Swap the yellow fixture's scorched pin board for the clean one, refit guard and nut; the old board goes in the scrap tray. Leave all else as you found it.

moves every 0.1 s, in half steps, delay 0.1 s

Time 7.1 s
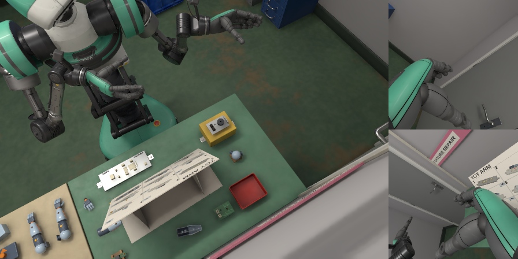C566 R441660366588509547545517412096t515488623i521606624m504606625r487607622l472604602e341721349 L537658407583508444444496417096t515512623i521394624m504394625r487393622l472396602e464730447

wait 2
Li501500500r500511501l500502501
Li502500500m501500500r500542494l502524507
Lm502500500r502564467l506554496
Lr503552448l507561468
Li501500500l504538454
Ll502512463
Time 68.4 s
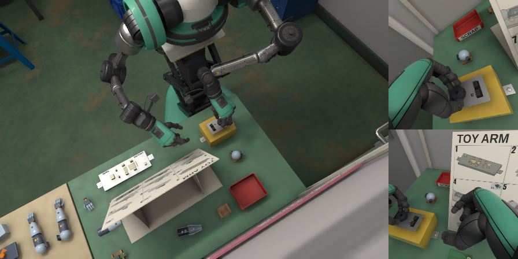C566 R475726343556577531549500413026t515518624i515575625m506543574r490540566l479539560e397723415 L514738362500600500439500579025t515476624i525435627m506436626r490458557l478459552e574684418

L498496501500616500500t500504500i499493499m500493499r500500502l501502502
L497496500500616500500t500501501i499493499m500492499l500501503
L499498498500610500500t500499500i499496499r500501506l501503504
L502498499500600500500t500497500i499500500m500499500r500500504l501501505
L502498499500592500500r500500502
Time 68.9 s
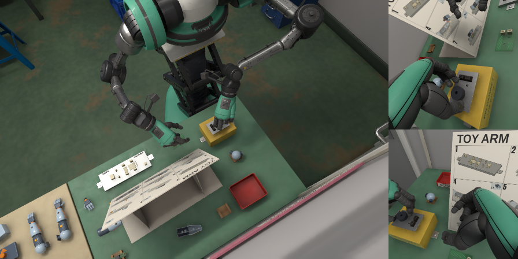C566 R475726343556577531549500413026t515518624i515575625m506543574r490540566l479539560e397723415 L513737362500600500535500594035t515478624i524428625m506428625r490459561l478461556e592677430

L500498497501586502500r500500502l500499503
L500500497501582502500i500501500m500501500r500500502l500500502
L499500498500582500500
L499500498500588500500r500500502
L497498500501594502500
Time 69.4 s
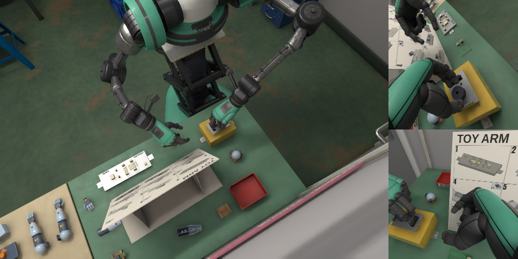C566 R476726343556577531549500413026t515518624i515575625m506543574r490540566l479539560e397723415 L513737362501600500590500543032t515476624i524430626m506430625r490459564l478461560e592675431

L497500503501600502500r500501501
L497502503500608500500i500502500r500501501
L498502501500614497500t500495500i500506500m500505500
L498500501500616497500e401490435
L500502503502602499500i500506500m500505500
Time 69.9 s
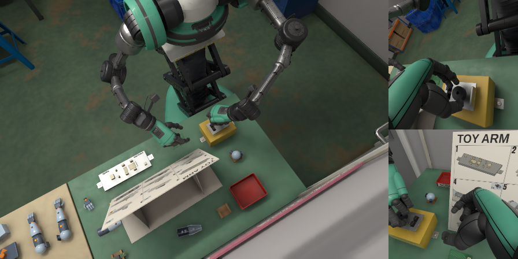C566 R476726343556577531549500413026t515518624i515575625m506543574r490540566l479539560e397723415 L513737362499600500587500451027t515475624i524433626m506432625r490460566l478461560e577682419

L498502501500578497500t499501500i500506500m500505500
L500504500500520497500i500506500m500505500
L500504500499448498500i500501499m500505500e545504519
L502504499499402498500m500505500
L503504497499386498500t500493499i499505499m500500499
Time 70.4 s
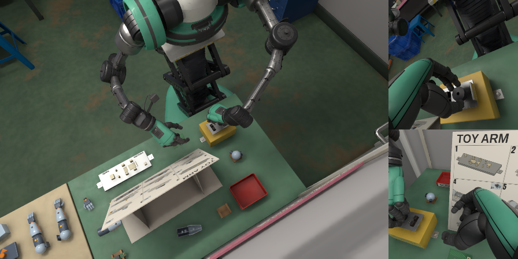C566 R475726343556577531549500413026t515518624i515575625m506543574r490540566l479539560e397723415 L513738362499600500578500437024t515477625i524438626m506439626r490460566l478461560e568680413

L503502497498382501500t502489498i499508499m500502499r500500498l500499498e594500565
L503500497498382501500t503485497i499510498m500504498r500500497l501500497
L503500500498392501500m500505498l501499497
L503500500498404501500t504487497i498509497r500500497l501499497e549466540
L503500503498414501500t505488497r500500497
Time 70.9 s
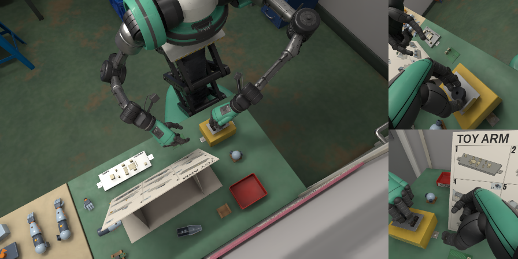C566 R475726343556577531549500413026t515518624i515575625m506543574r490540566l479539560e397723415 L513738361500600501595499531021t513475624i525439626m506439625r490460563l479460557e589679428

L503500503498418501500l500500498e522478520
L501500504497418500500t506488497r500500497l500500498
L500500506497414500500
L500500506498406501500i498510497r500499497l500499498
L498500504498396501500
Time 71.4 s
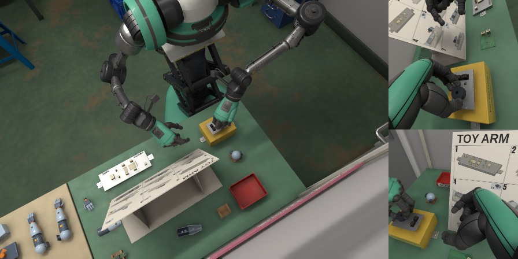C566 R476726343556577531549500413026t515518624i515575625m506543574r490540566l479539560e397723415 L514738361500600501547499588021t514474624i525438626m507438625r490460559l479460554e593675432

L498500504497388500500
L498500504497386500500r500499498l500499498e436534449
L498498504497384500500
L495498504497386500500t504491498i498508498r500499499e414532447
L495498504499404498500t501497499i499503499m500502499r500500501l500500501
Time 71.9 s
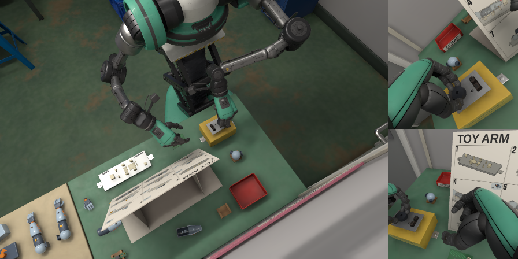C566 R476726343556577531549500413026t515518624i515575625m506543574r490540566l479539560e397723415 L515738362499600500450499587021t515474624i525437626m507439625r490459556l478458551e581684423

L495496504499430498500t499500500i500499500m500499500r500501501e440512469
L497496503499460498500t500501500i500499500m500498500
Lt500502500i500499500m500498500l500501501
Lt500503500i500499500m500499500
Lt500505500i500495499m500495499r500500501
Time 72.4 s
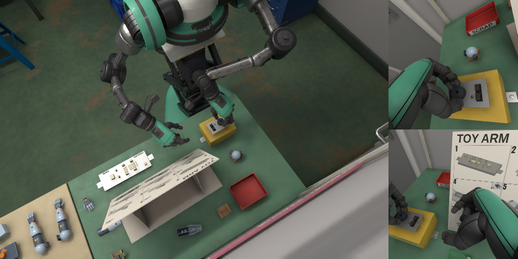C566 R475726343556577531549500413026t515518624i515575625m506543574r490540566l479539560e397723415 L514738362499600501418499558026t515476624i525434627m507435626r490459557l478459552e569688416

Lt500502500i499493498m500494499r500500504l501502503
Lt501500500i499495499m500495500r500501504
L499500498t501498500i499498499r500500506l501500502
L500498497i499501500l500500502
L500498497t500499500i500501500r500499503
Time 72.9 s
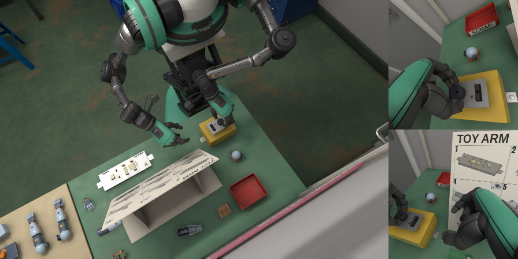C566 R476726343556577531549500413026t515518624i515575625m506543574r490540566l479539560e397723415 L514738362500600500418500558033t515477624i524429625m507429625r490460563l479460555e569688416

Lr500500502l500500502
Ll500500502
hold
L498500501500520500500l500500502
L500498500500564500500e554472520
L501496502500598500500l501500501
